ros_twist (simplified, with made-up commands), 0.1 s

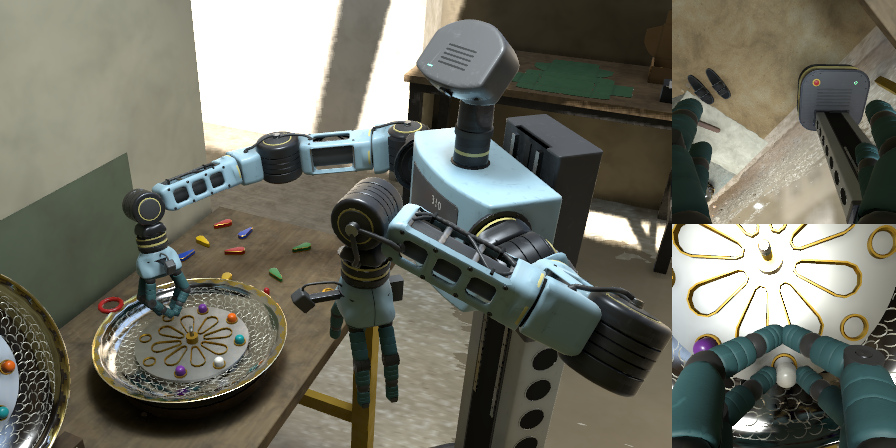R 601 -173 96, -10 25 -96, 94 34 -1, 0, tips 19 -6 129, 19 5 128, -19 16 130, -19 -12 130. L 352 324 334, 0 0 -100, 0 -100 0, 112, tips 19 66 131, 19 -66 131, -19 -66 131, -19 66 131. Base. Camera 567 944 919, -24 -83 -50, -96 27 1

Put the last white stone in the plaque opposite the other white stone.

right_twist: {linear: {x: -0.011, y: -0.001, z: -0.032}, angular: {x: 0.00, y: 0.00, z: 0.00}}
right_gripper: {position: 0.000}
right_thumb: {thumb_x: 0.000, thumb_y: 0.000, thumb_z: 0.000}
right_index: {index_x: 0.000, index_y: 0.000, index_z: 0.000}
right_middle: {middle_x: 0.000, middle_y: 0.000, middle_z: 0.000}
right_ring: {ring_x: 0.000, ring_y: 0.000, ring_z: 0.000}
left_twist: {linear: {x: 0.000, y: 0.000, z: 0.000}, angular: {x: 0.00, y: 0.00, z: 0.00}}
left_gripper: {position: 0.112}
left_thumb: {thumb_x: 0.000, thumb_y: 0.000, thumb_z: 0.000}
left_index: {index_x: 0.000, index_y: 0.000, index_z: 0.000}
left_middle: {middle_x: 0.000, middle_y: 0.000, middle_z: 0.000}
left_ring: {ring_x: 0.000, ring_y: 0.000, ring_z: 0.000}
cmd_vel: {linear: {x: 0.000, y: 0.000}, angular: {z: 0.00}}
